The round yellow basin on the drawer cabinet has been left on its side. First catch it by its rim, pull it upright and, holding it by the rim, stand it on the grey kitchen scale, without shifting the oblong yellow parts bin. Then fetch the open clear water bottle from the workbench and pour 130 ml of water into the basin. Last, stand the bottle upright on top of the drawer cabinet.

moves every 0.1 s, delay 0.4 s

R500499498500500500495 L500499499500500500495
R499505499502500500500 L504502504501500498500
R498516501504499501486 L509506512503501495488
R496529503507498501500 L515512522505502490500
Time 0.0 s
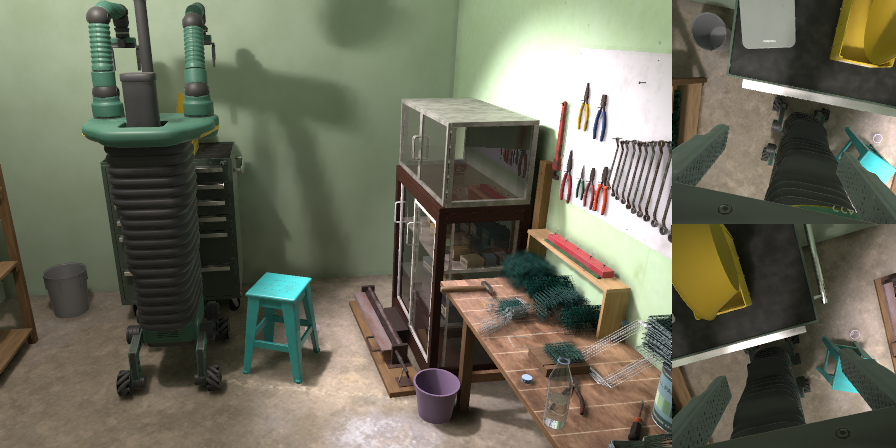C520 R330551982500600500600500509110e341499906 L243554953500600500600500509110e247493876

R494541505510498502490 L520518532506502486489
R492547506511498502500 L523521538507502485500
R491549506512497502490 L524522539508502484489
R492549506512497502500 L525521539509502483500
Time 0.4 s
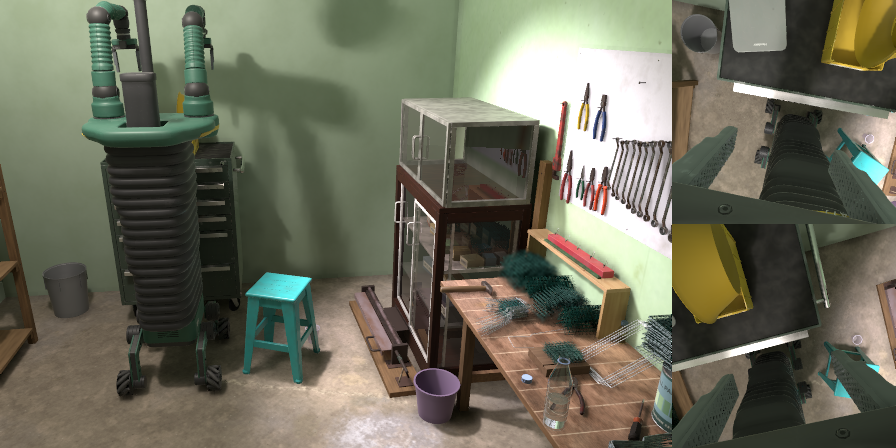C520 R329557982499600504600500510095e341498904 L245556957506600502600494508094e247493877

R492548505512497502489 L524520539509502483489
R492548505512497502500 L524520538509503484500
R491548505512497502490 L524520539509503484489
R491548505512498502500 L524520539509502483500
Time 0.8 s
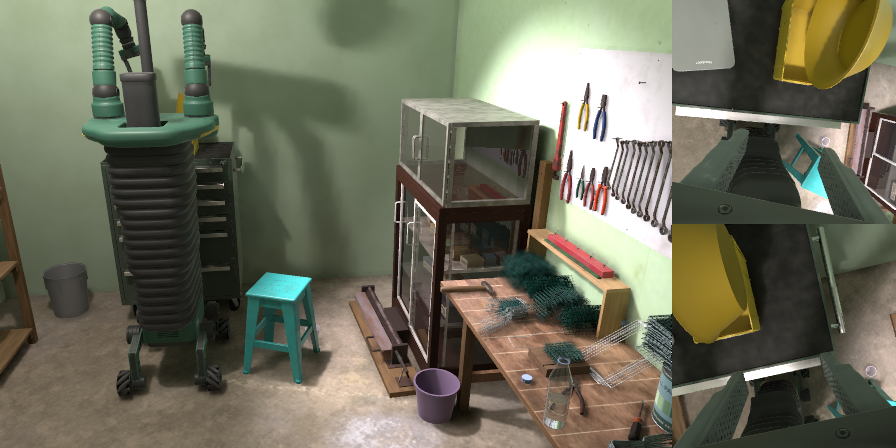C520 R326578986496598520599501514075e342496897 L255566974528595511596471503072e246495887

R492549506512498502490 L524519539509502483489
R492549506512497502500 L524519538509502483500
R492548505512497502492 L524519538509502483494
R492546505512497502500 L520516533508501486500
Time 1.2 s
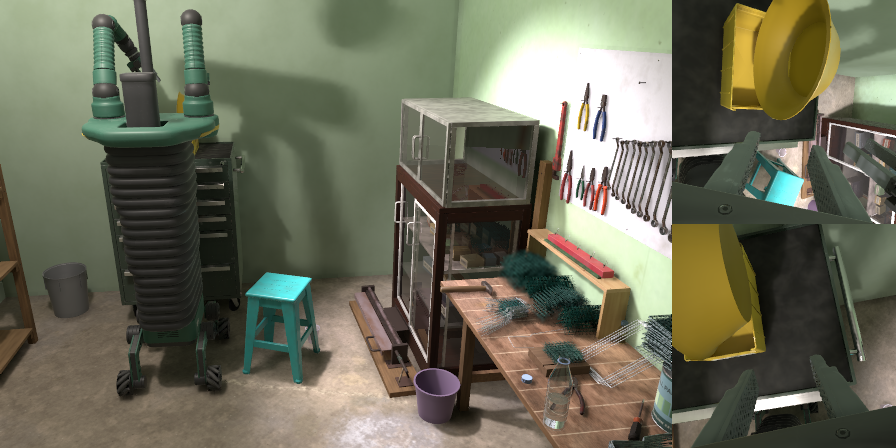C520 R322600988493593536598501518054e341496897 L266575991551584520586450494050e242500900

R491543504512498502497 L515511525506501489500
R488537503513500503500 L510506514504501493500
R483529501515502503500e475529532
R480522499517504503500 L501498499
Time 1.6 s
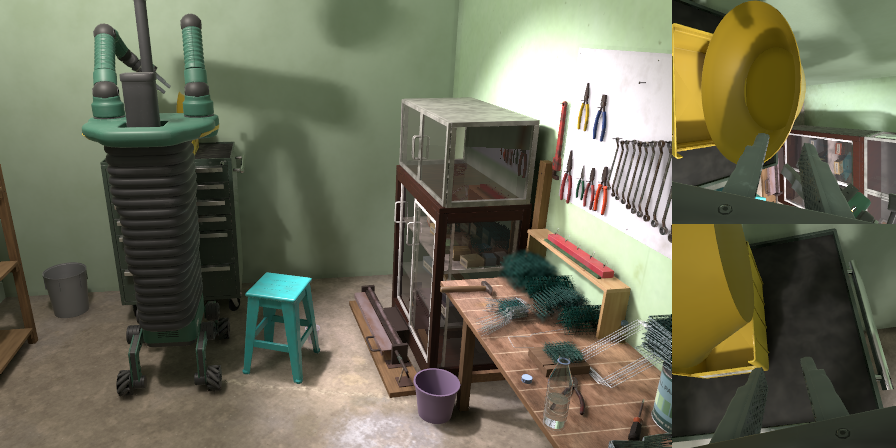C520 R319621991488586550598500522036e338500908 L276584999570567526571432485033e237510914

R478516498517506503500
R480511499515506502500
R484507500512505502500
R491504499508503501500 L501498499
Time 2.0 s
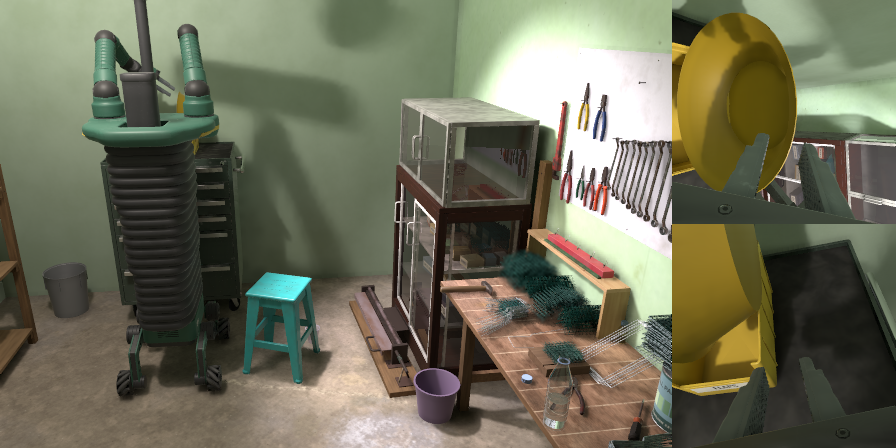C520 R312637993486573566598500521033e330510922 L279587999575560528565427481033e234517921

hold
hold
hold
hold
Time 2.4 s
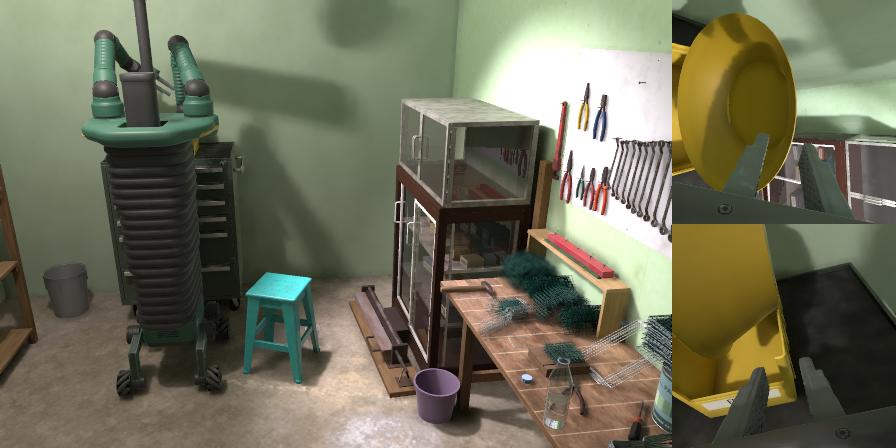C520 R304642993489559580599500513033e316523929 L279587999575560528565427481033e234517921

hold
hold
R501498498 L502498498
hold
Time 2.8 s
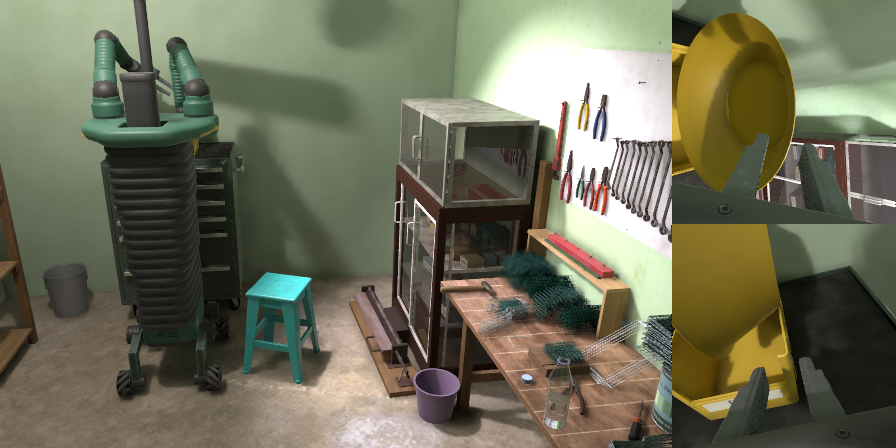C520 R304642993490557581599500513033e314525929 L279586999575560528565427481033e234516921

hold
L501498498
hold
R501499501 L502499499
R501501504 L505502500500499500500
R502504508500499501500 L510505502
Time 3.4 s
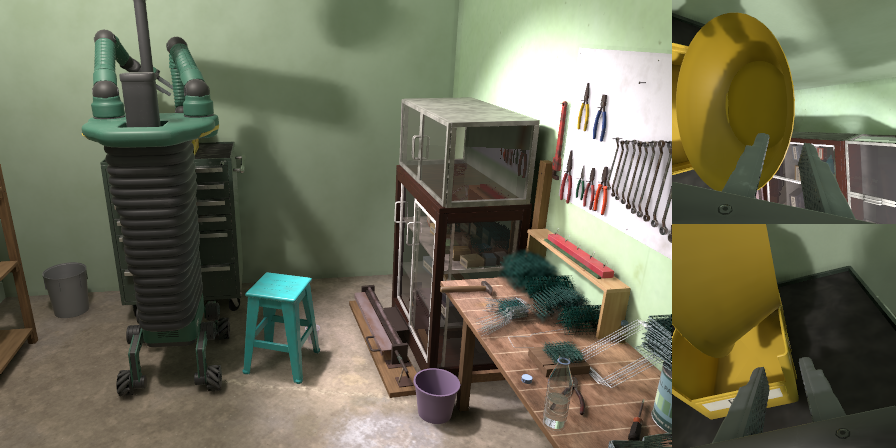C520 R304642993490557581599500513033e314525929 L279586999575560528565427481033e234516921

R502507514 L515508504500499500500
R501509518500499500500 L517509506500498500500
R500510517500499500500 L517510505
R499509515 L516510504
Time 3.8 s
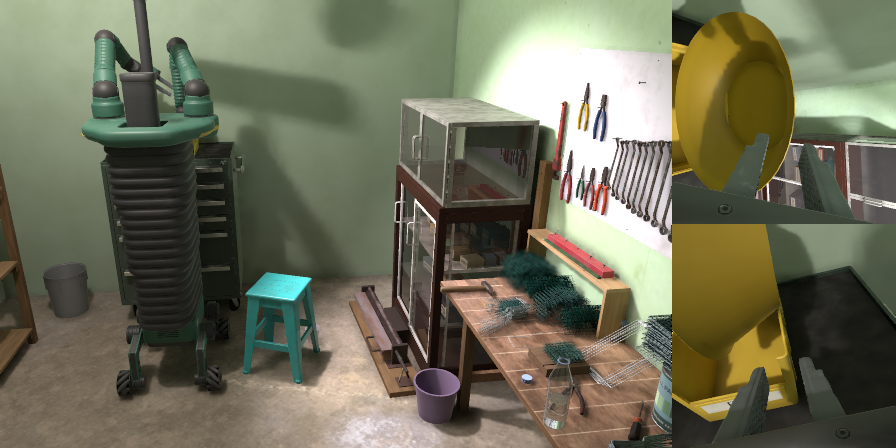C520 R304642994490557581599500513033e314525930 L280587999575560529565427481033e234516921

R499509514 L515510504
R499508513 L514509504
R499506510 L511506503
R499504507 L508504501
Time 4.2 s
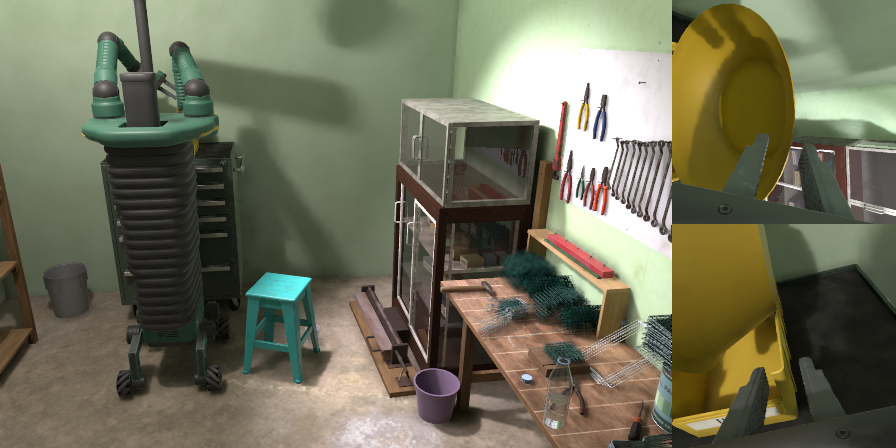C520 R304647999488557581599500514033e315530934 L287592999575559530566427483033e236518923

R500501503 L505501499
hold
hold
hold
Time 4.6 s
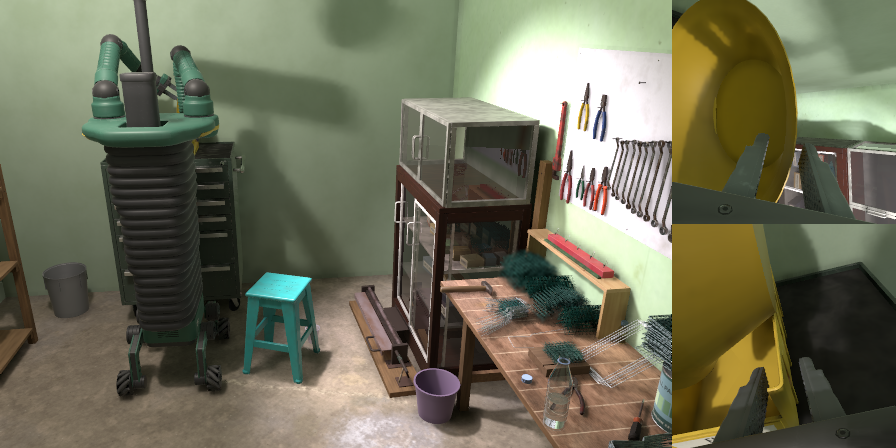C520 R304651999488557581599500514033e315534937 L292596999575560530566427483033e238521926

L500499499
R500499499500500500467 L500499499500500500467
hold
hold
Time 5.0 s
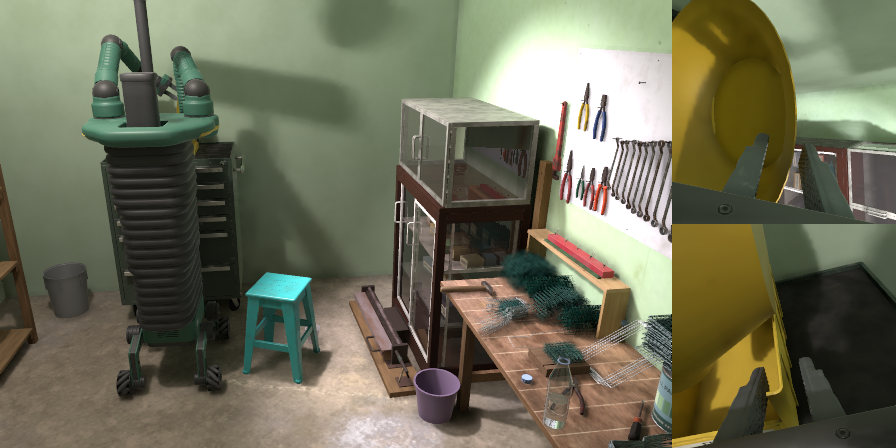C520 R303651999488557581599500514033e315535937 L293596999575559530566427483033e238522927

hold
L500498499501500500500
hold
hold
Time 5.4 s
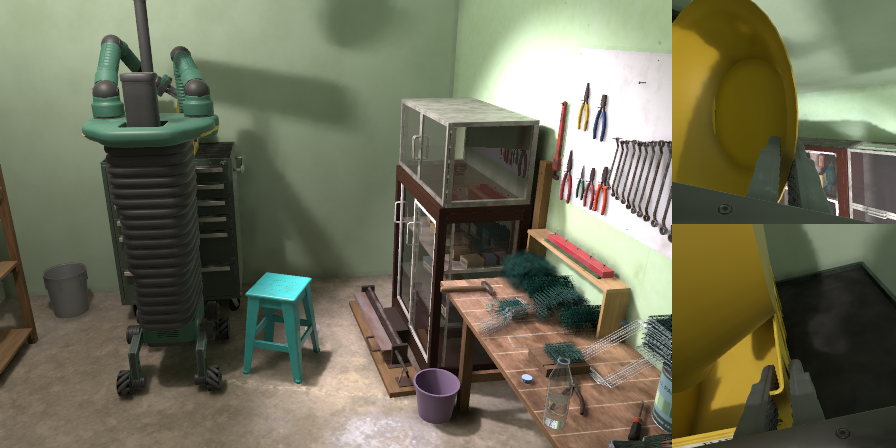C520 R303651999488557581599500514009e315535937 L293597999575559530565426483009e238522927

hold
hold
L499498499
R502500499 L497498498
R502501499 L496498498
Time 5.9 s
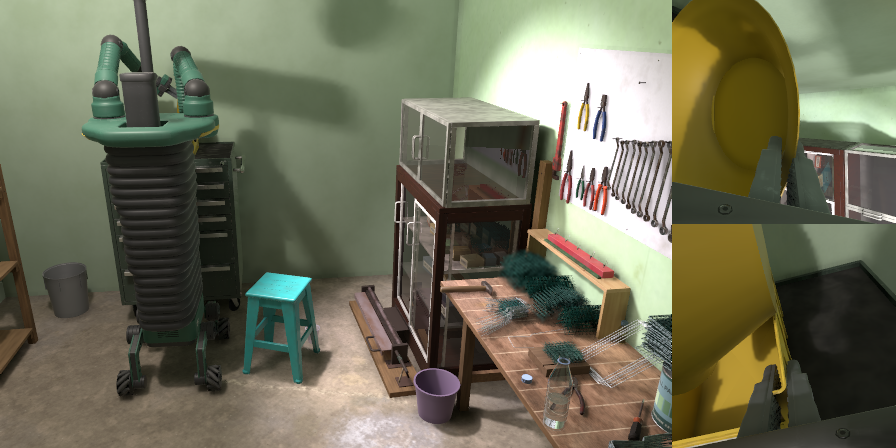C520 R303651999488557581599501513009e315535937 L293597999575559530565425485008e238522927

R503502498 L495498498
R504503499 L493498499
R504504499 L492498499
R505505499 L491499499
R505506498 L491499499
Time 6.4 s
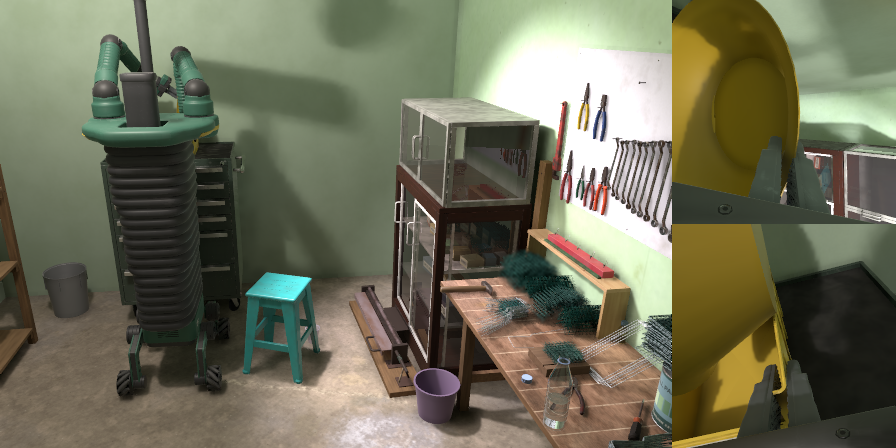C520 R303651999488557581599501514009e315535938 L293596999575558531565425485008e238522926

L491499499
hold
hold
R506507499 L490498500
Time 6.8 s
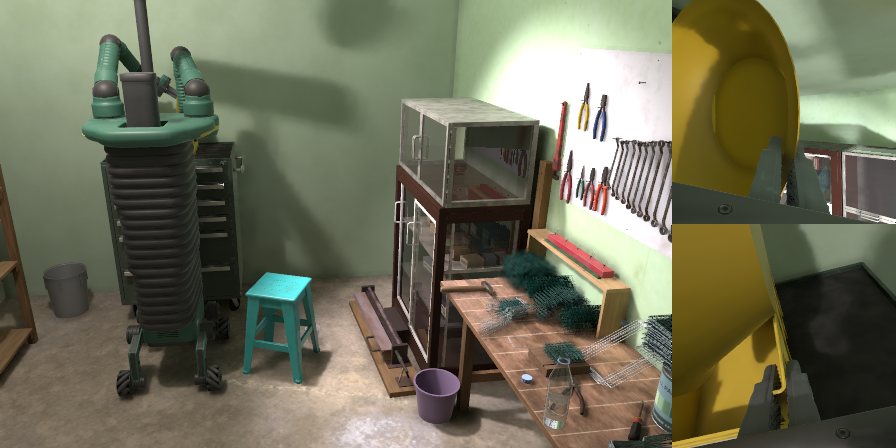C520 R303651999488557581599501514009e315536938 L292596999575557532564425485008e237522926

L489498499
R507508498 L487498499
R508508498 L487498499
hold
L488499500
hold
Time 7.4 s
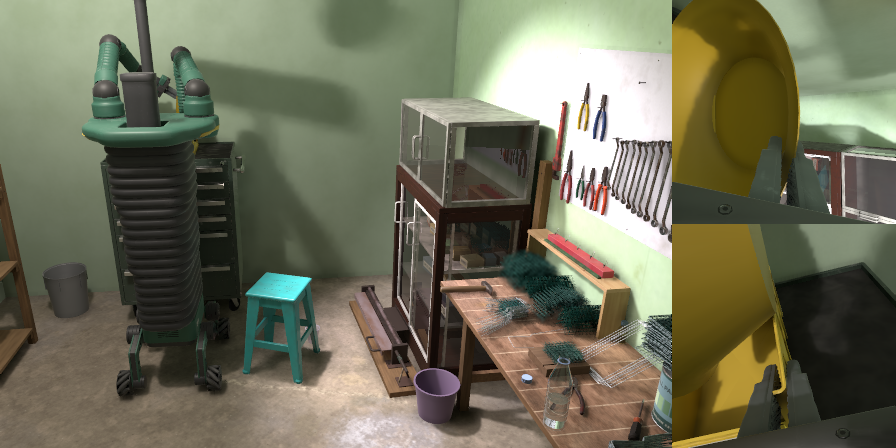C520 R303651999488557581599501514009e315536938 L291596999576557532564424485008e236522926

hold
R509510498 L486498500
R510510498 L483498499
hold
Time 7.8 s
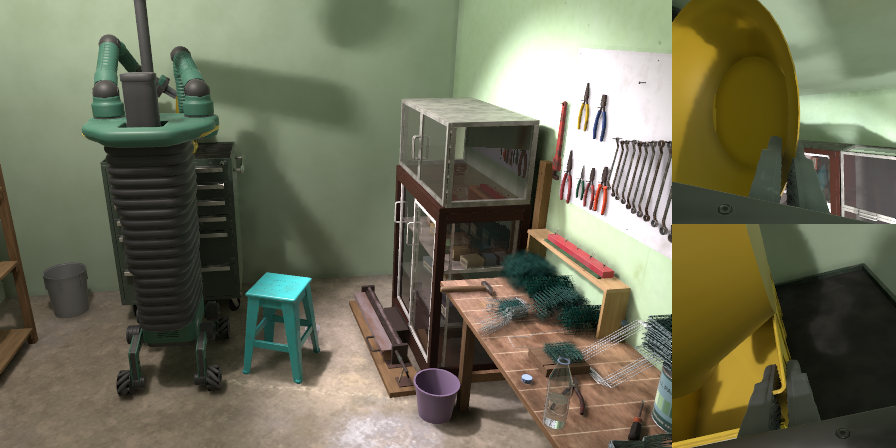C520 R303651999488557581599501514009e315536937 L291596999576557532563424485008e236522926

L485499501
hold
hold
L485498501
R512511497 L483498501
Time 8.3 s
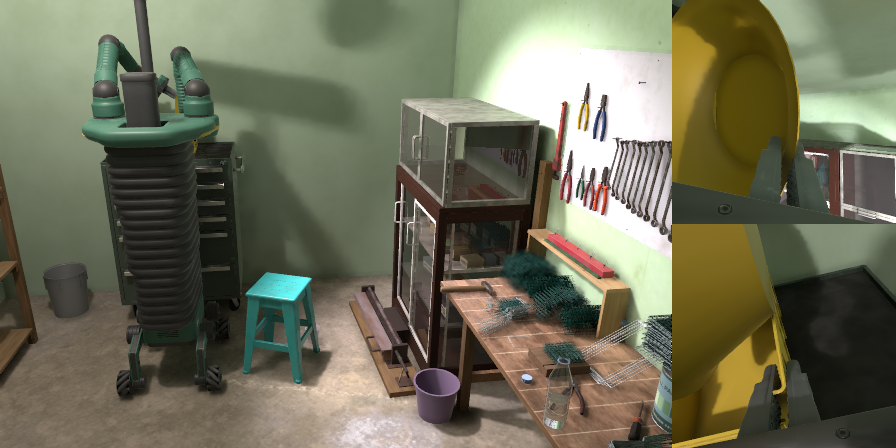C520 R302651999488556582599500515009e315536938 L290596999576557531563424485008e235522926

hold
hold
hold
hold
hold
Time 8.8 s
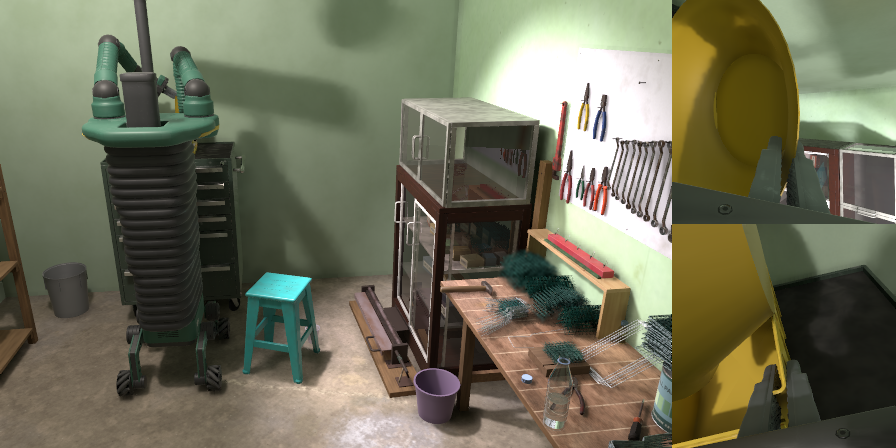C520 R302651999488556582599500515009e315536937 L289596999577556531562423485008e235522926

L486498501
hold
hold
R512511496
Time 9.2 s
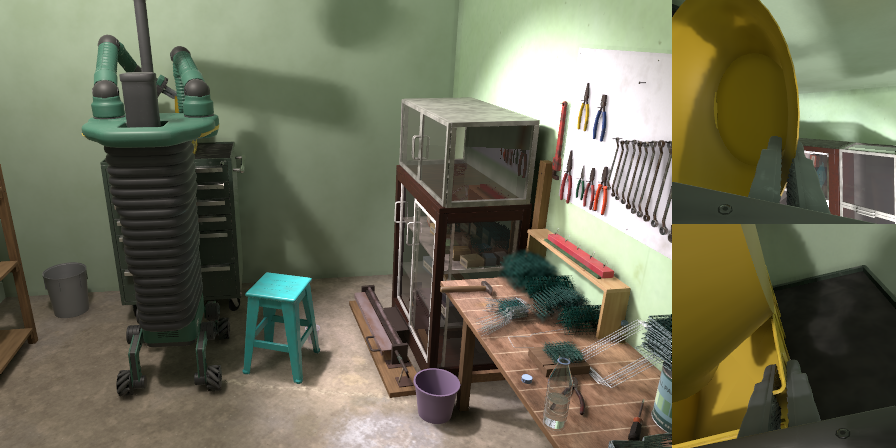C520 R302651999488556582599500515009e315536937 L289596999577556531562423485008e235522926

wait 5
L485497501
R513511496 L483497501
hold
hold
hold
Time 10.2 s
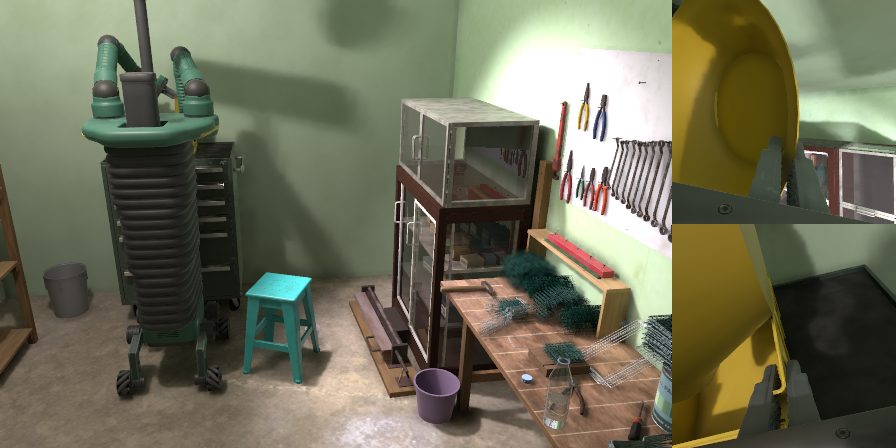C520 R302651999488556582599500515009e315536938 L289597999577556531562423485008e235522926

hold
hold
hold
hold
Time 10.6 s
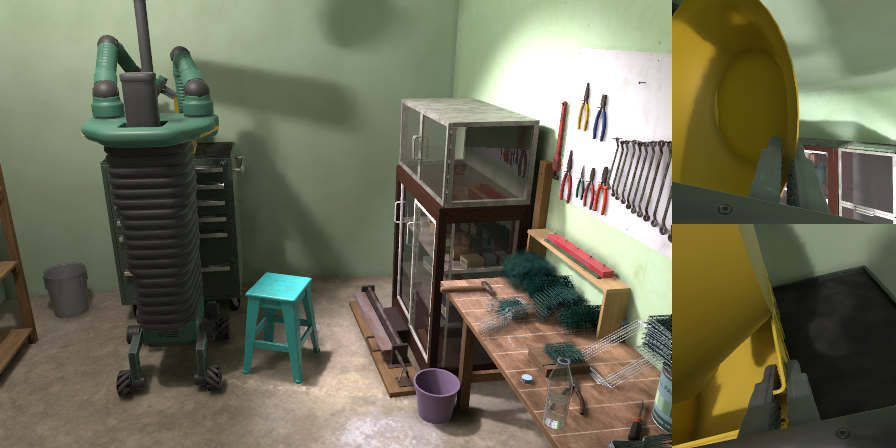C520 R302651999488556582599500515009e315536937 L288596999577556530562423485008e234522926

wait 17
L485497502
L483498501
hold
hold
hold
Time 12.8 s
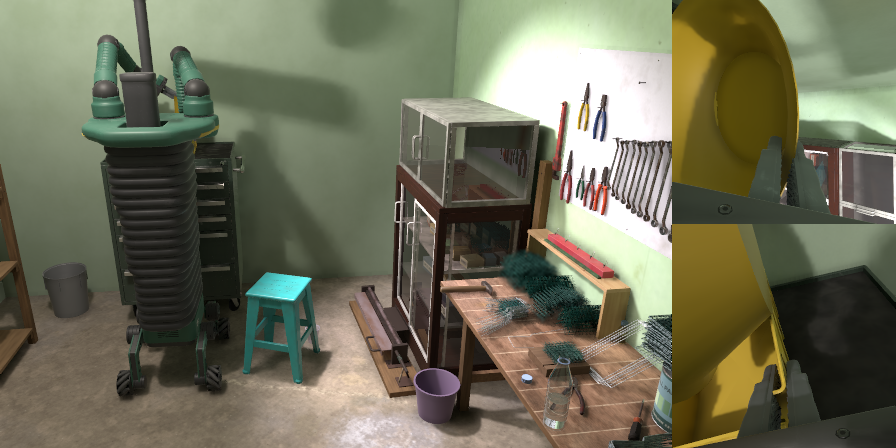C520 R302650999488557581599500515009e315535937 L288596999577557530563423485008e234522926

hold
R514511496 L484496503
L483496503
hold
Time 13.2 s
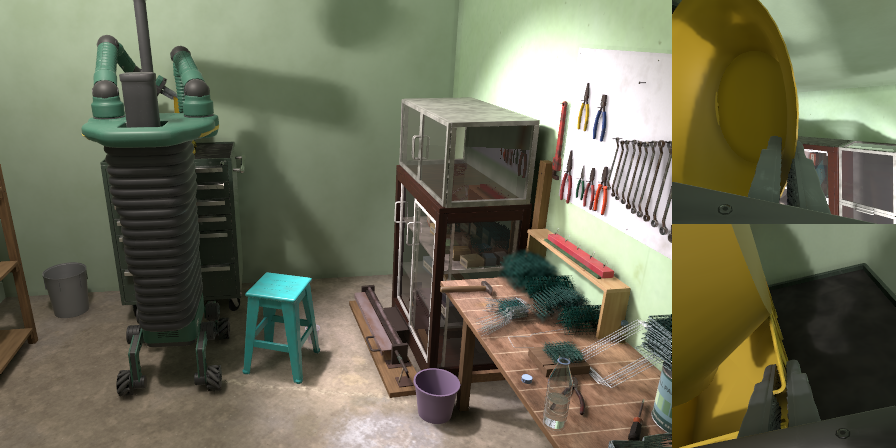C520 R302651999488557581599500515008e315535937 L287597999577556530562423485008e234522926

hold
hold
hold
hold
hold
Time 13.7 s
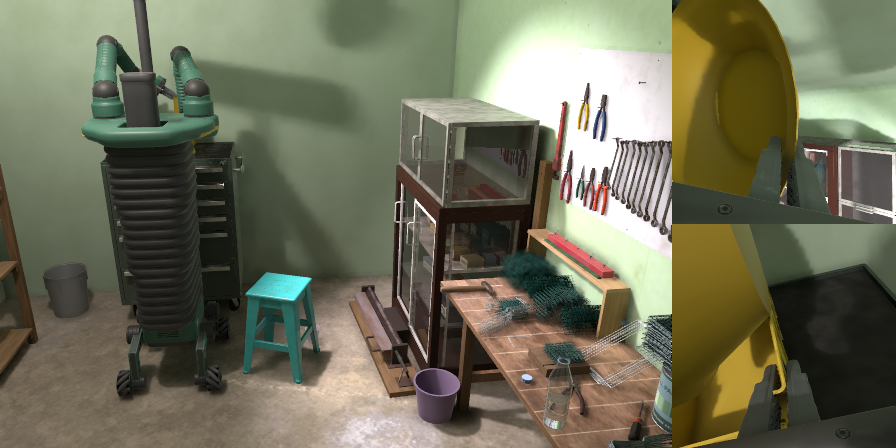C520 R302651999488557581599500515008e315535937 L287597999578556530561423485008e234523926

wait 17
L483496503
R515510496
L483496503
R515511496
hold
hold
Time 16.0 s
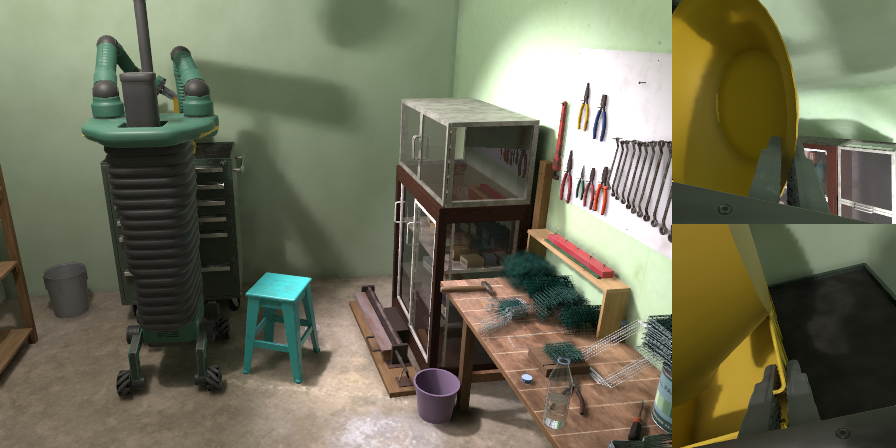C520 R302651999488557581599500515008e315535938 L287597999578555530561422484009e233523926

hold
hold
hold
hold
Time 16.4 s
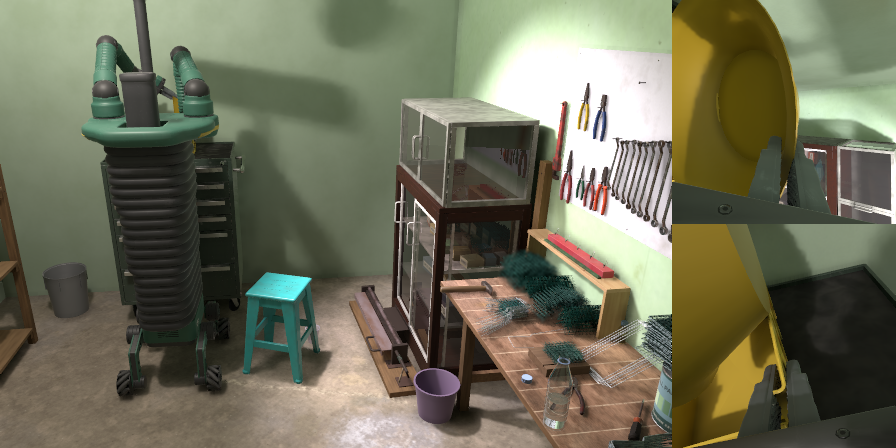C520 R302651999488557581599500515008e315535937 L286597999578555529561422484009e233523926

hold
hold
hold
hold
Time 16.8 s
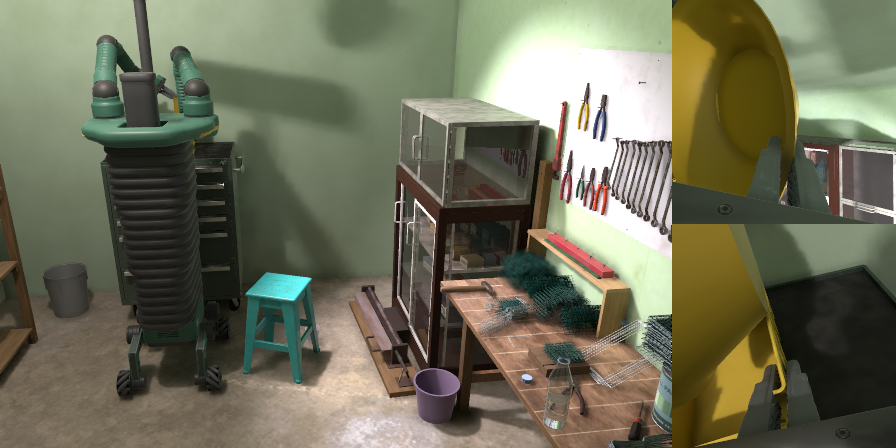C520 R303650999488557581599500515008e315535937 L286596999577556529562423484009e234522926

hold
hold
hold
hold
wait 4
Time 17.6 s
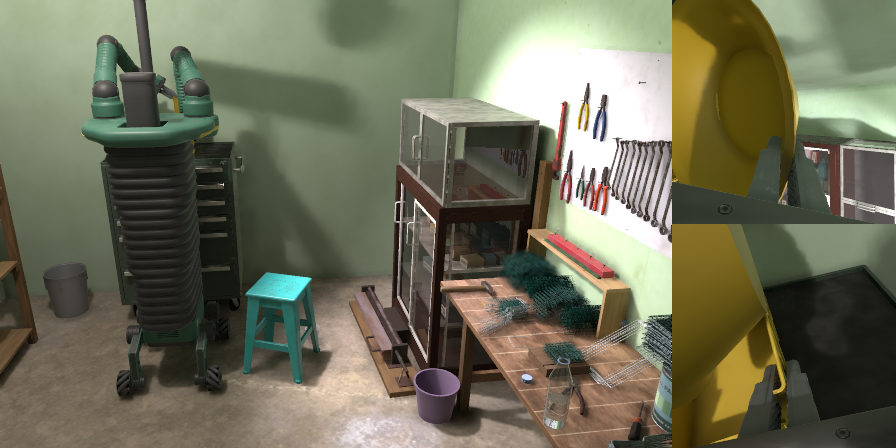C520 R303651999488557582599500515008e315536938 L286596999577557529562423484009e234522926

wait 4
L485499503
L484499503
L484499503
hold
R515512495
hold
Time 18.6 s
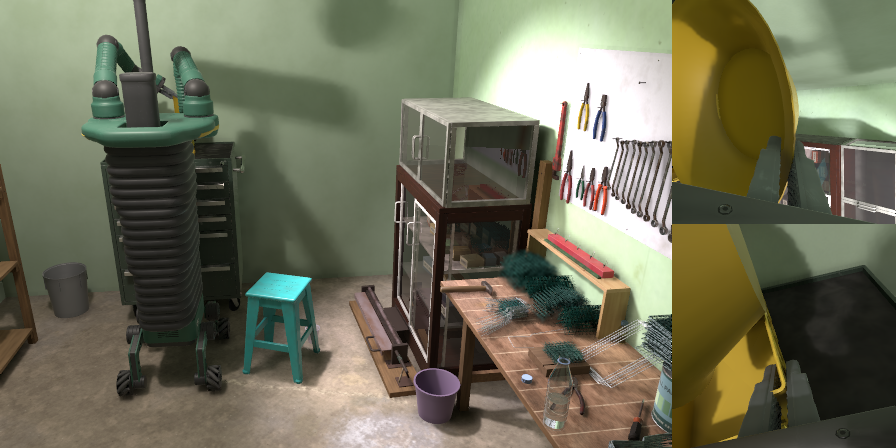C520 R303651999488556582599500515008e315536938 L286596999577557529563424484010e234522926

hold
hold
hold
hold
hold
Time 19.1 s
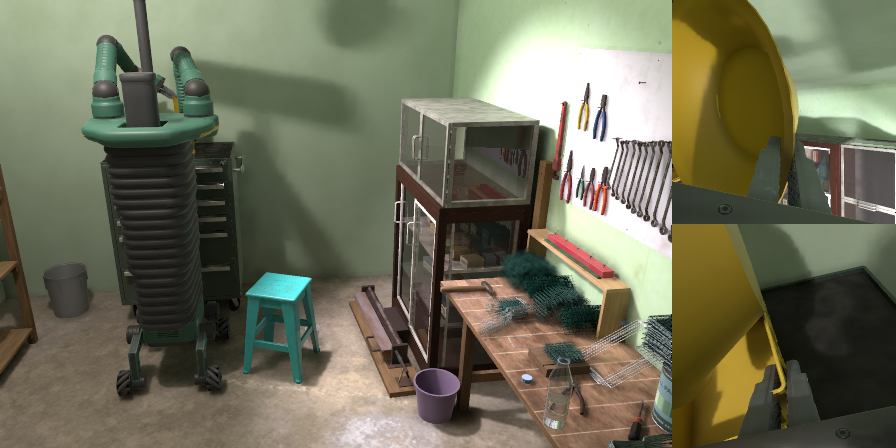C520 R303651999488556582599500515008e315536938 L285596999577557528563424484010e234522926

hold
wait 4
R514512497 L485501506
L483501506
hold
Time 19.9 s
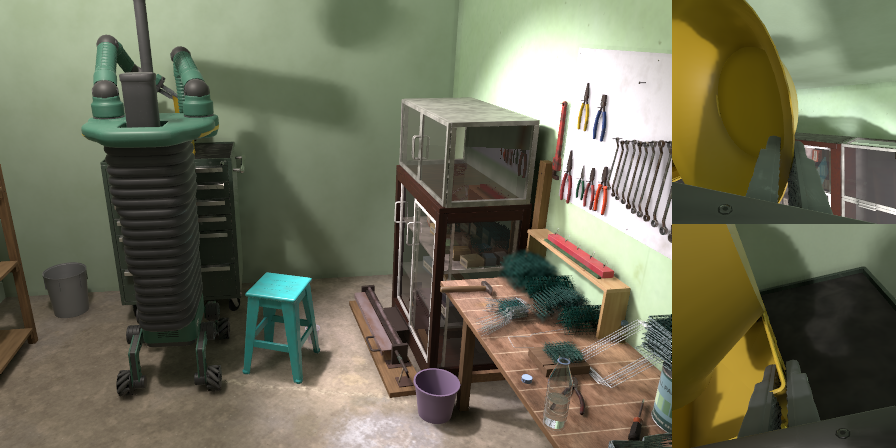C520 R303650999487556582599500515008e315536938 L285595999576558528563424485011e234522926

R514511497
hold
hold
L485501505
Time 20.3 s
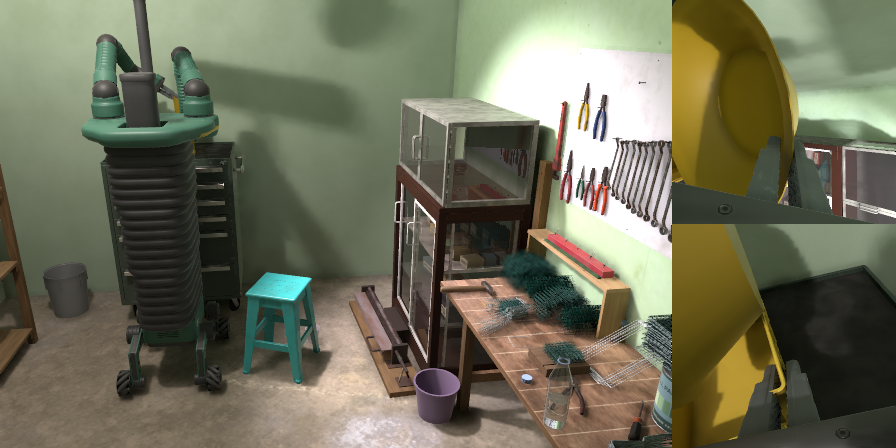C520 R303651999487556582599500516008e316536938 L285595999576558530563424485010e234522925

R515512497 L483501505
hold
hold
hold
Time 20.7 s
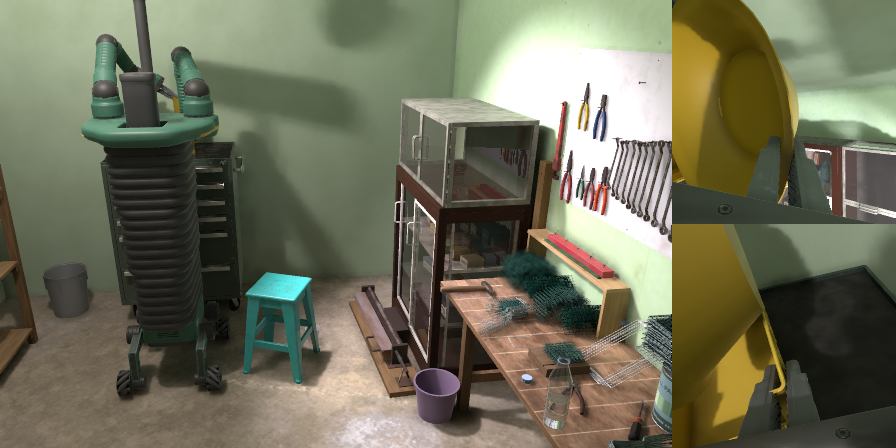C520 R303651999487556582599500516008e316536938 L284595999576558530563424485010e234522925

hold
hold
hold
hold
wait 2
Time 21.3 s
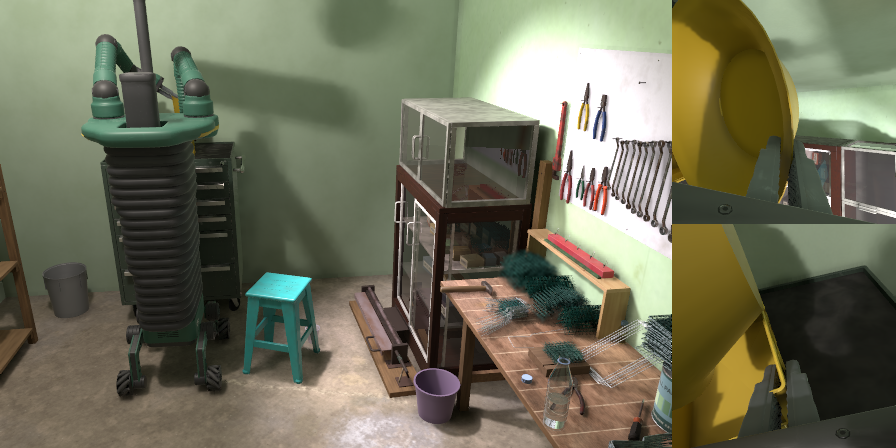C520 R303651999487556582599500516008e316536938 L284595999576557530563424485010e233522926

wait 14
R515512497 L485501505
R515513497 L484501505
hold
L484501505
hold
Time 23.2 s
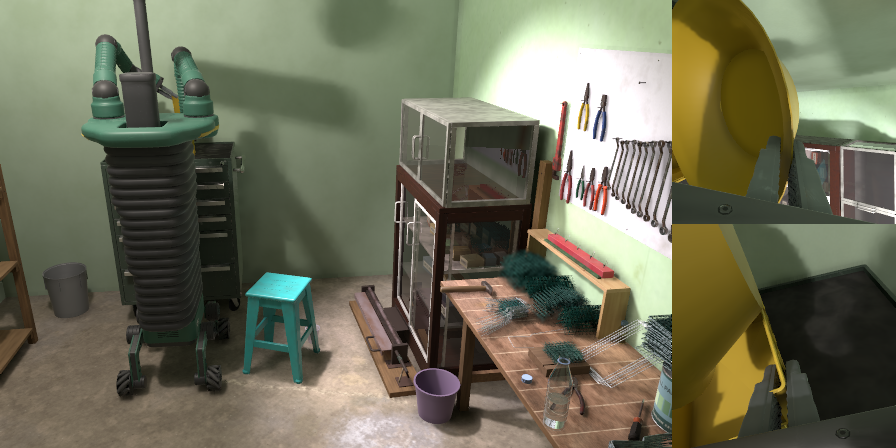C520 R303651999487556582599501516008e316536938 L283595999577557530563423485010e233522926

hold
hold
hold
hold
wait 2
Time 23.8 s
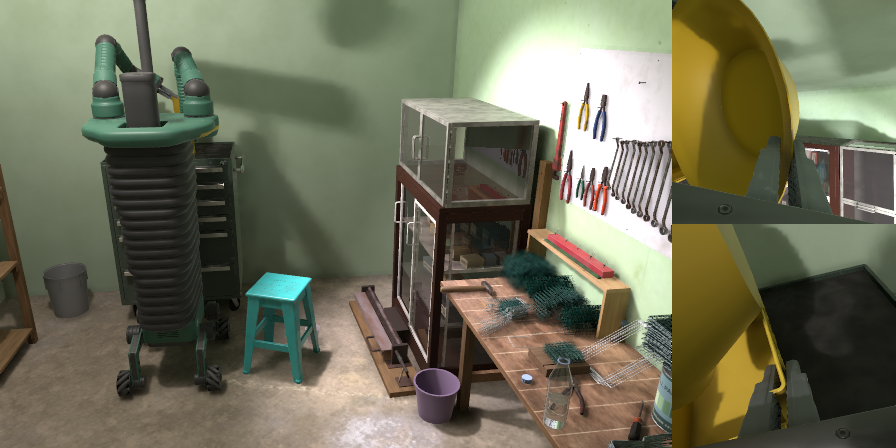C520 R303651999487556582599501516008e316536938 L283595999577557529562423485010e232522926

hold
hold
hold
hold
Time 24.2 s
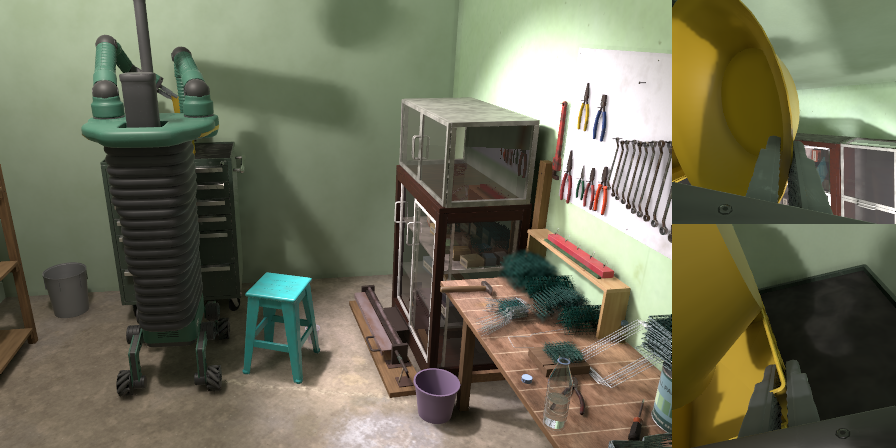C520 R303651999487556582599501516008e316536938 L283595999577557528562423484010e233522926

L485501505
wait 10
R515512497 L484501505
L483500505
L483500505
hold
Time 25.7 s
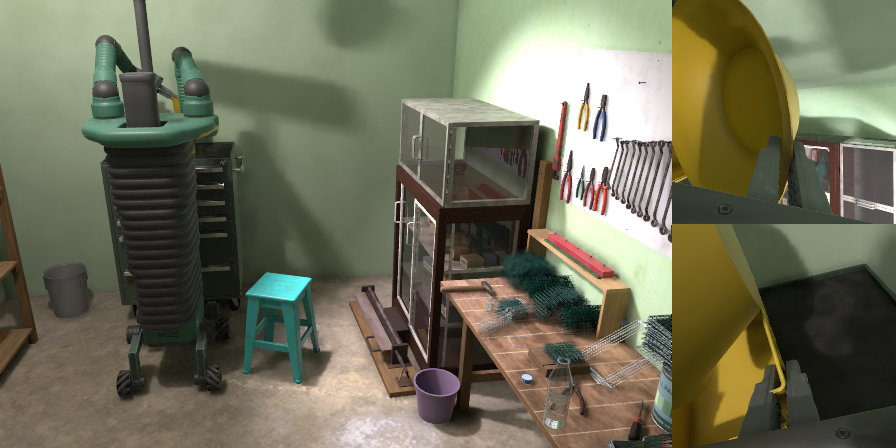C520 R303651999486556582599501516008e316536939 L283595999577557528562423484010e232523926

hold
hold
hold
L484500505
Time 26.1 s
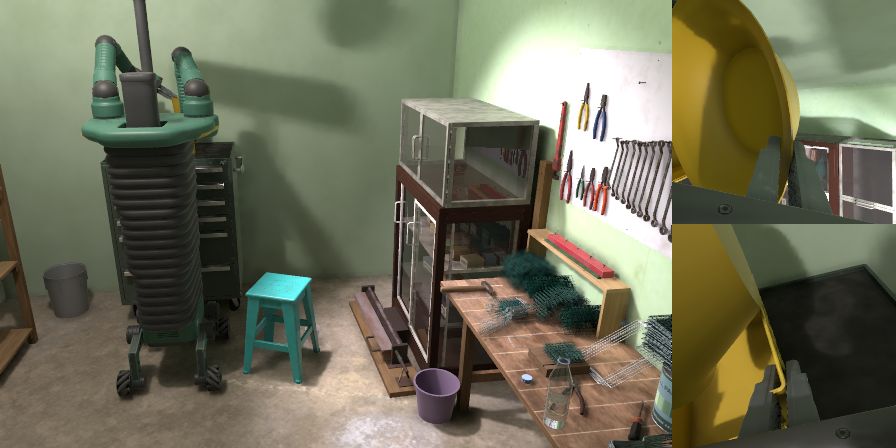C520 R303651999486556582599501516008e316536939 L283595999578556528562423484010e232523926

hold
hold
hold
hold
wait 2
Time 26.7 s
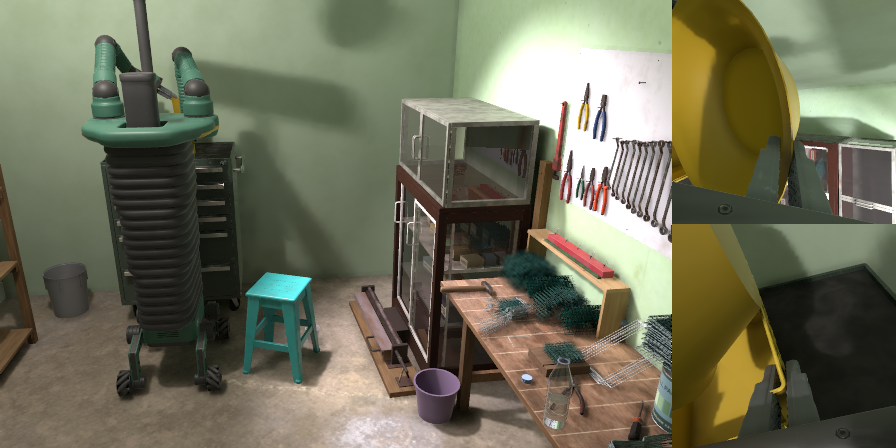C520 R303651999486556582599502516008e316536939 L282596999578556529561423484010e232523926

hold
L498499507
L498496507
L498492505
R505510496 L499489504
R502508495 L501487503
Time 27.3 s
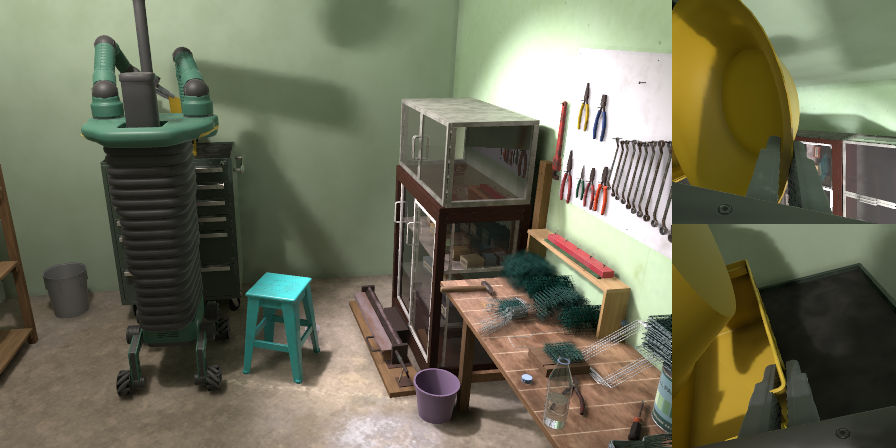C520 R306652999487556582599502514008e318537939 L279595999577558527563424484010e232523926

R498506495 L504488500
R496504495 L503489499
R493502495 L501491498
R494501496 L499494498501500500500
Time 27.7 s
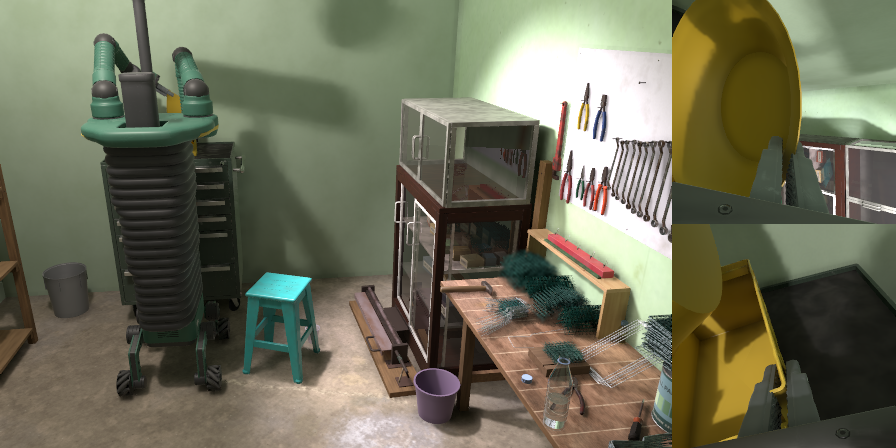C520 R306652999488556582599502514008e318537939 L278592999575559529565426484007e232520924

R495500497
hold
hold
hold
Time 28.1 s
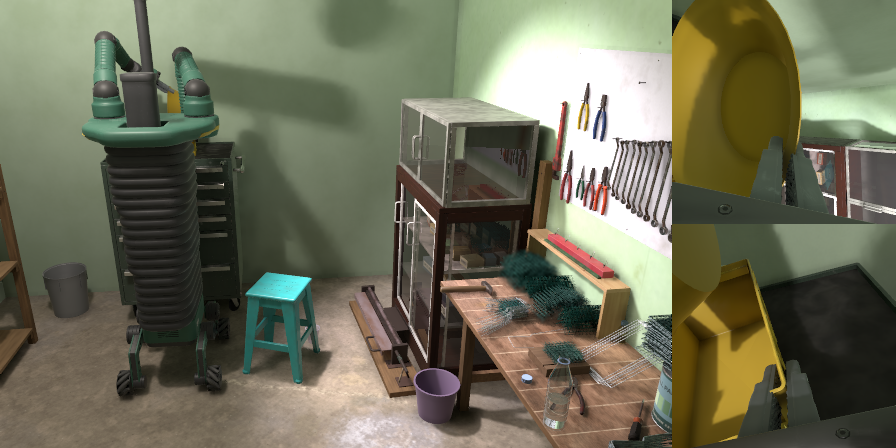C520 R305652999488556582599502513008e316536938 L279588999575559530566426483006e233518922

L501491498
R500499499500502498500 L501483499
R501499499500504498500 L500477498
R502499499500505498500 L499475497501501501500
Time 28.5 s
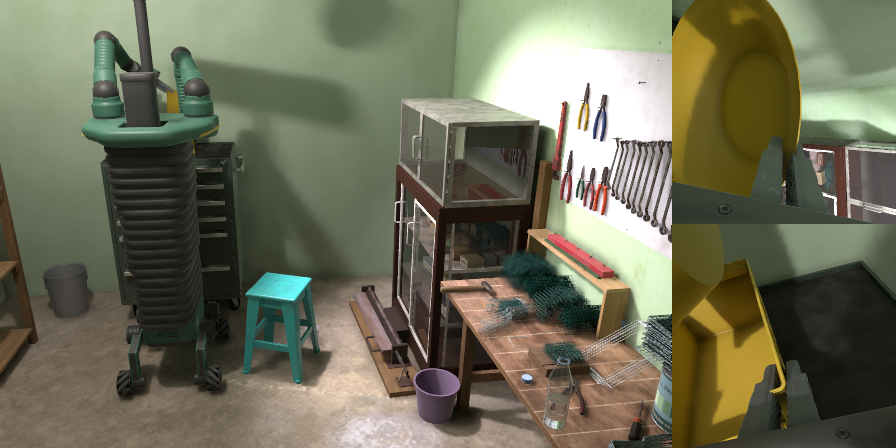C520 R303652999488557581599502514008e316536938 L279588999575559531565426483006e233517921

R502499499500505499500 L496482495501501505500
R502499500500506499505 L494493493501502510500
R502499500500505499500 L492505490501502514500
R502499500500504499510 L489513489501503516500
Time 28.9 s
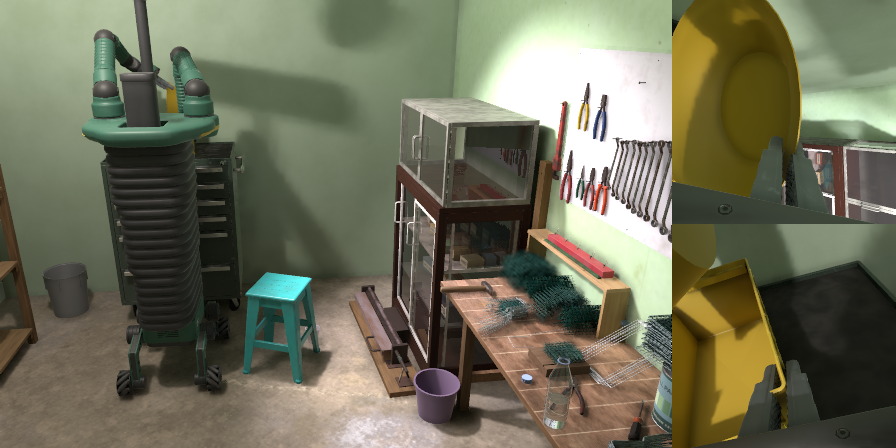C520 R303651999490557582599501511008e314536937 L279582999574559530566427483006e234516920

R501499500500502499507 L488517487501504517500
R501498499500500499508 L486519487501503518500
L486520487501503518500
R501498498500500500517 L485520487500503518500
